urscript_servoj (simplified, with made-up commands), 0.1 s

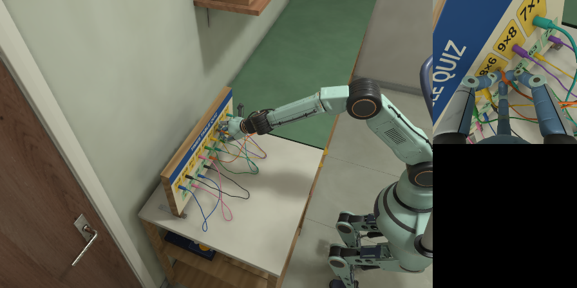R joints -12 30 82 -68 21 -115, 726 70 184, 76 -16 -63, -65 -13 -75, 9, tips 0 -15 147, 13 2 145, -10 2 143. Torso joints 193. Base. Camera 259 963 1198, 33 -59 -73, -90 -43 -6
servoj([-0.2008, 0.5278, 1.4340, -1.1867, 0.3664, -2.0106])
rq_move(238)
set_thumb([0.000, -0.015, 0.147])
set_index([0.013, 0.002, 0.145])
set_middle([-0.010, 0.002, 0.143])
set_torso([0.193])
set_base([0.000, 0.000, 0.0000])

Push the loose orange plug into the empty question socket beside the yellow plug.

servoj([-0.1978, 0.5425, 1.4057, -1.1554, 0.3689, -2.0459])
rq_move(254)
set_thumb([0.000, -0.014, 0.147])
set_index([-0.002, -0.001, 0.137])
set_middle([0.003, 0.000, 0.137])
set_base([0.000, 0.000, -0.0001])
